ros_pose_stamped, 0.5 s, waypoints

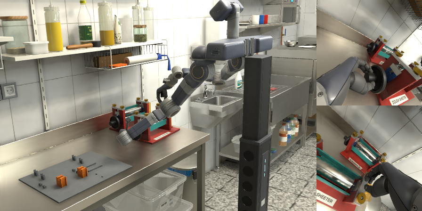R 581 -65 206, 0 -1 -100, 100 8 0, 6, tips 15 36 124, 24 57 125, 6 57 125, -10 40 66, -21 39 60. L 557 252 79, 7 -94 -34, -100 -7 0, 22, tips 14 -29 124, 24 -66 125, 5 -66 125, -10 -43 56, -22 -42 51. Base. Camera -821 1602 768, 63 -73 -26, -76 -65 -3
right_pose: {position: {x: 0.5808, y: -0.0648, z: 0.2056}, orientation: {x: 0.679, y: 0.734, z: -0.004, w: 0.001}}
right_gripper: {position: 0.0063}
right_thumb: {thumb_x: 0.0146, thumb_y: 0.0359, thumb_z: 0.1243}
right_index: {index_x: 0.0235, index_y: 0.0569, index_z: 0.1249}
right_middle: {middle_x: 0.0062, middle_y: 0.0574, middle_z: 0.1255}
right_ring: {ring_x: -0.0098, ring_y: 0.0404, ring_z: 0.0662}
right_little: {little_x: -0.0214, little_y: 0.0390, little_z: 0.0598}
left_pose: {position: {x: 0.5567, y: 0.2518, z: 0.0789}, orientation: {x: 0.600, y: -0.558, z: 0.419, w: 0.391}}
left_gripper: {position: 0.0223}
left_thumb: {thumb_x: 0.0140, thumb_y: -0.0287, thumb_z: 0.1241}
left_index: {index_x: 0.0237, index_y: -0.0662, index_z: 0.1249}
left_middle: {middle_x: 0.0055, middle_y: -0.0658, middle_z: 0.1251}
left_ring: {ring_x: -0.0101, ring_y: -0.0427, ring_z: 0.0558}
left_little: {little_x: -0.0220, little_y: -0.0419, little_z: 0.0508}
base: {forward: 0.0000, left: 0.0000, turn_left: 0.000}

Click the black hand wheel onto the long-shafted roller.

right_pose: {position: {x: 0.5805, y: -0.0661, z: 0.1964}, orientation: {x: 0.680, y: 0.733, z: -0.002, w: 0.001}}
right_thumb: {thumb_x: 0.0145, thumb_y: 0.0357, thumb_z: 0.1243}
right_middle: {middle_x: 0.0062, middle_y: 0.0574, middle_z: 0.1248}
right_ring: {ring_x: -0.0098, ring_y: 0.0403, ring_z: 0.0662}
right_little: {little_x: -0.0210, little_y: 0.0391, little_z: 0.0598}
left_pose: {position: {x: 0.5563, y: 0.2513, z: 0.0793}, orientation: {x: 0.600, y: -0.558, z: 0.419, w: 0.391}}
left_gripper: {position: 0.0070}
left_thumb: {thumb_x: 0.0157, thumb_y: -0.0489, thumb_z: 0.1179}
left_index: {index_x: 0.0224, index_y: -0.0564, index_z: 0.1220}
left_middle: {middle_x: 0.0055, middle_y: -0.0558, middle_z: 0.1212}
left_ring: {ring_x: -0.0103, ring_y: -0.0429, ring_z: 0.0555}
left_little: {little_x: -0.0216, little_y: -0.0419, little_z: 0.0507}
